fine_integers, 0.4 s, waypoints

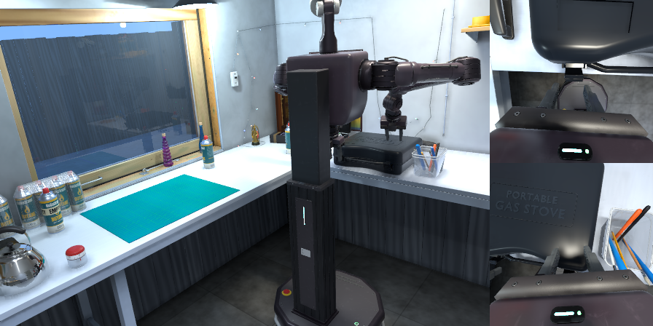R 428 -139 176, 43 9 -90, 21 -98 0, 48. L 333 126 67, 20 -2 -98, -8 -100 0, 48. Base. Camera -1325 -769 678, 70 65 -31, 66 -75 -9
42762,-13884,17625,-29984,-3253,-6923,4780,33261,12604,6731,31143,-1286,3231,4783,0,0,0

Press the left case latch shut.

52406,-11761,18182,-29355,-3218,-8202,4780,32923,13663,6711,31140,-1273,3237,4783,-6,5,3
